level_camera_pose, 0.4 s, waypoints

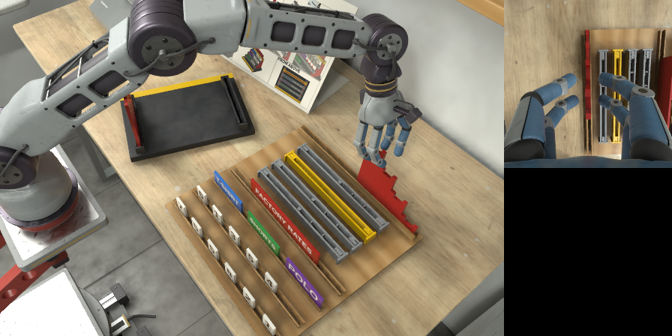R 276 732 584, 20 94 -27, -81 0 -59, 30, tips 19 -23 147, 18 23 146, -18 23 146, -18 -23 147. Base. Camera 900, 0 80 60, 100 0 0
R569683396520594473419500441030t500500500i500500500m500500500r500500500 B500500500

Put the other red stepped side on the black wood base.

R569696396520594473419500441030
